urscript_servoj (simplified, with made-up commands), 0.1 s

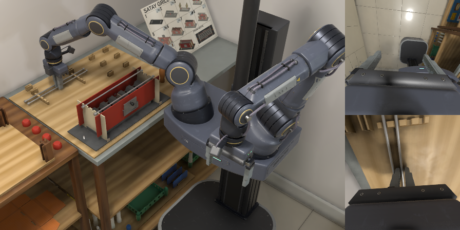R joints 58 45 -24 60 13 59 103, 244 -735 28, 0 0 -100, 1 100 0, 12. L joints -11 6 -1 103 -20 76 17, 386 221 276, 0 0 -100, 0 -100 0, 110. Torso joints 528. Base. Camera 1134 625 1178, -59 -48 -64, -64 77 2
right: servoj([1.0113, 0.7823, -0.4273, 1.0473, 0.2306, 1.0266, 1.7923])
right: rq_move(227)
left: servoj([-0.2001, 0.1080, -0.0103, 1.7983, -0.3533, 1.3204, 0.2932])
left: rq_move(0)
set_torso([0.528])
set_base([0.000, 0.000, 0.0000])

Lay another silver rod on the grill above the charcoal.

right: rq_move(255)
set_base([0.000, 0.000, 0.0001])
